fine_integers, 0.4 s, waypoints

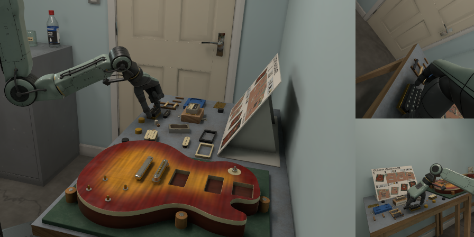R 541 -93 29, 28 -31 -91, 74 67 0, 52, tips 20 7 149, 20 105 150, 8 53 90, -14 48 80. Base. Camera 8 -1155 498, 48 79 -39, 86 -50 5
54092,-9262,2942,11074,25002,-2426,5220,1964,734,14875,1967,10462,15025,822,5266,8992,-1366,4844,7958,0,0,0

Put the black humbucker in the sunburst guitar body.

54104,-9275,2937,11068,24991,-2422,4436,1953,1392,14874,1966,10062,15025,823,5268,9003,-1366,4766,7964,3,0,2
